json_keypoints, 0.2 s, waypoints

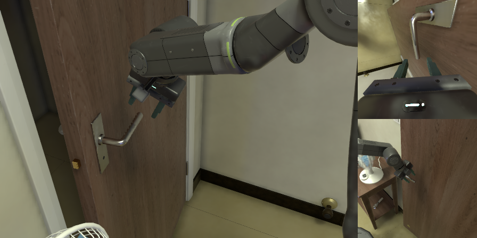R 274 -559 1063, 21 -44 -88, 71 -54 44, 50. Camera 434 118 1544, -27 -75 -60, -94 34 -1
{"arm": {"points": [249.8, -506.5, 1168.5, 249.5, -539.9, 1048.0, 299.5, -578.1, 1078.9]}}

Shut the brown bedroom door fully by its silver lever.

{"arm": {"points": [257.4, -517.5, 1144.4, 258.6, -552.7, 1025.3, 304.8, -587.2, 1053.1]}}
